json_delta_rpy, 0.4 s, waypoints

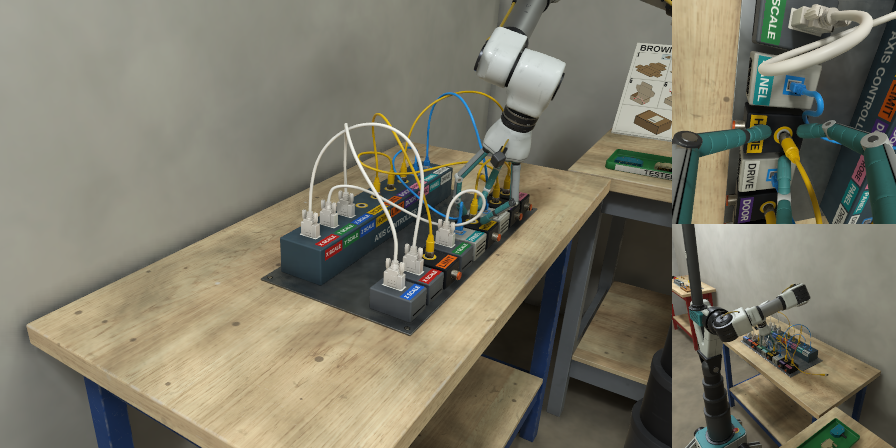R 430 -36 68, 32 -12 -94, 88 -32 34, 33, tips 0 -23 199, 20 11 199, -20 12 200. Base. Camera 31 1012 532, 52 -75 -41, -82 -57 0

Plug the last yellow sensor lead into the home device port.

{"arm": {"position": {"x": 3.9, "y": -2.1, "z": 8.0}, "rotation": {"roll": 2.2, "pitch": 6.3, "yaw": 0.1}, "thumb": {"thumb_x": 0.0, "thumb_y": -0.1, "thumb_z": -0.2}, "index": {"index_x": -0.2, "index_y": 0.0, "index_z": -0.1}, "middle": {"middle_x": -0.7, "middle_y": 0.3, "middle_z": -0.1}}, "base": {"forward": 0.0, "left": 0.6, "turn_left": 0.0}}
